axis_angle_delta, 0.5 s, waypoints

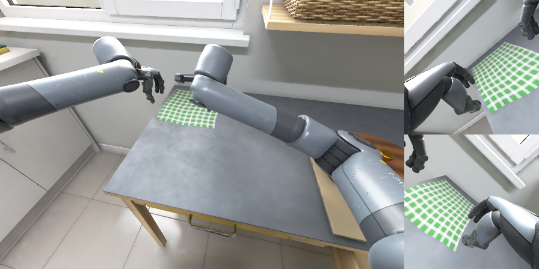R 636 -30 882, 10 -2 -99, 99 -14 10, 43, tips 17 17 123, 26 77 124, 6 77 124, -13 40 67. L 683 176 883, 11 -3 -99, -96 27 -11, 44, tips 16 -17 123, 26 -77 125, 6 -77 124, -13 -40 67. Base. Head 0 45. Camera 132 0 1219, 71 0 -71, 0 -100 0

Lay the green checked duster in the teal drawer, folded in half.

right position: 8.2 -2.3 -5.0; rotation: 0.17 0.98 -0.08 5.2; gripper: 4.3; thumb: 0.0 -0.1 0.0; index: 0.0 0.0 0.0; middle: 0.0 0.0 0.0; ring: 0.0 0.1 0.0
left position: 8.7 -2.5 -4.9; rotation: 0.28 0.96 -0.10 5.5; gripper: 4.4; thumb: 0.0 0.0 0.0; index: 0.0 0.0 0.0; middle: 0.0 0.0 0.0; ring: 0.0 0.0 0.0
head: 0.1 0.0
